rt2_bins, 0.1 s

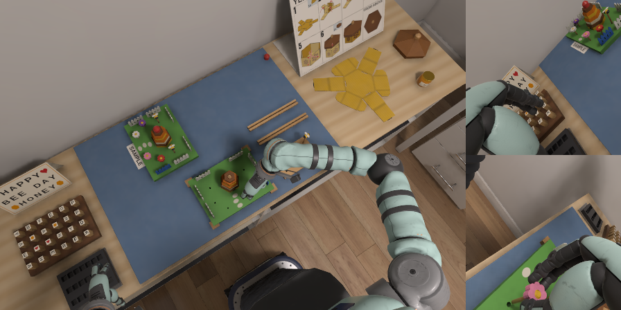R 459 -90 84, 3 0 -100, -16 99 -1, 18, tips 13 21 104, 20 50 106, 6 53 105. L 418 353 251, 0 0 -100, -100 0 0, 81, tips 13 10 103, 18 -89 104, 3 -89 105. Base. Camera 304 80 1098, 27 -17 -95, -52 -85 0

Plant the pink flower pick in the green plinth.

0 128 128 126 128 128 128 247 128 128 128 128 128 128 128 128 128 128 128 128 128 128 128 0 128 128 128 128 128 128 128 128 128 128 128 128
